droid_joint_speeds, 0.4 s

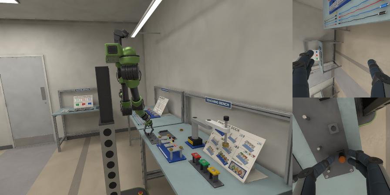R joints -71 33 34 -40 -66 -83, 315 279 855, -6 1 -100, -98 17 6, 30, tips 0 -24 145, 12 23 147, -12 23 147. L joints 88 -12 135 0 -108 0, 94 632 1133, 3 81 -58, -2 -58 -82, 126, tips 0 75 145, 12 -74 147, -12 -74 147. Torso joints 801. Base. Camera -92 -1285 1522, 25 96 -16, 96 -26 -6

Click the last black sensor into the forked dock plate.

[0.00, -0.01, 0.03, 0.01, -0.02, -0.01, 0.84, 0.000, 0.011, 0.000, 0.000, -0.015, 0.000, 0.000, -0.014, 0.000, 0.00, 0.00, 0.00, 0.00, 0.00, 0.00, 0.00, 0.000, 0.000, 0.000, 0.000, 0.000, 0.000, 0.000, 0.000, 0.000, 0.000, 0.000, 0.000, 0.000]
